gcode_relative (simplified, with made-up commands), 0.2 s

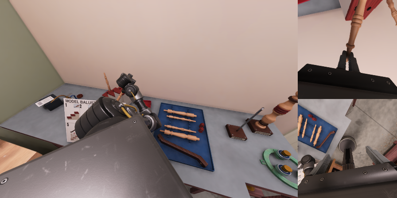R 445 -108 565, 0 0 -100, 0 -100 0, 110. L 320 776 327, 45 77 -45, -60 63 49, 9. Base. Head 60 42. Camera 93 72 758, 37 64 -67, 87 -50 0

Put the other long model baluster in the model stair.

T2 G91 G1 X-29.3 Y32.2 Z21.7 A2.0 B-4.1 C5.9 S0.0
